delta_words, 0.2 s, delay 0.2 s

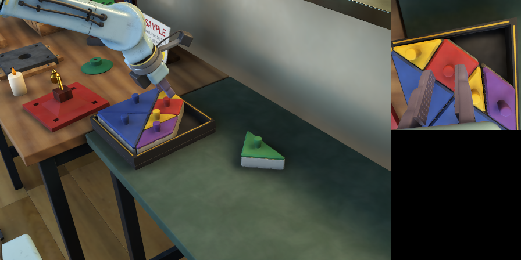R -98 512 901, 34 90 26, 61 1 -79, 27. Camera 600, -4 56 82, 100 8 0

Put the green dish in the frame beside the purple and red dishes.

R right 62 up 23 near 55 cw 12 open 4
